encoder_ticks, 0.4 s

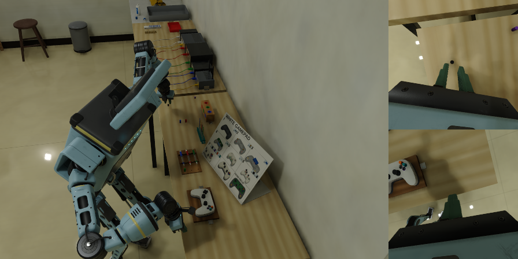R joints 86 51 -60 117 -115 85 29, 512 -215 123, 31 17 -93, 49 -87 0, 0. L joints 59 132 -112 113 -131 15 122, -16 715 49, -6 39 -92, 98 18 1, 23. Torso joints 407. Base. Camera 834 -958 1364, -28 72 -64, 93 38 2
3027,2629,1369,3379,742,3016,2379,0,2718,3548,777,3329,555,2223,3440,23,407,0,0,2048

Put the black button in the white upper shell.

3027,2629,1369,3379,742,3016,2379,0,2723,3543,771,3320,555,2222,3439,23,407,0,0,2048
